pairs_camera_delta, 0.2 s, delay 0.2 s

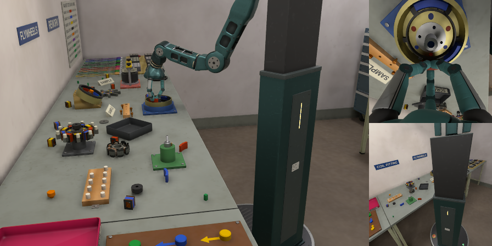R -147 -122 1711, -3 98 22, 62 19 -76, 4, tips 0 -7 152, 6 4 152, -14 8 152. Base. Camera 1321, -2 -94 -34

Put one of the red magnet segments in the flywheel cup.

position x=-1 y=+4 z=+0 grip=-4 thumb thumb_x=+0 thumb_y=+6 thumb_z=-3 index index_x=-8 index_y=-4 index_z=-5 middle middle_x=+8 middle_y=-5 middle_z=-4 | base forward=+0 left=+0 turn_left=+0.0
